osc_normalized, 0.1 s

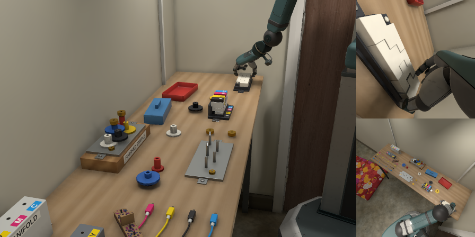R -100 -548 35, -46 -15 -87, 30 -95 0, 40, tips 15 8 124, 15 84 125, 6 43 74. Base. Camera 1371 59 499, -76 -51 -40, -55 84 -3

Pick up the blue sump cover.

[0.021, -0.005, 0.059, -0.005, -0.009, 0.000, -0.14, 0.000, -0.032, 0.000, 0.000, 0.035, 0.000, 0.000, 0.000, 0.000, 0.000, 0.000, 0.000]
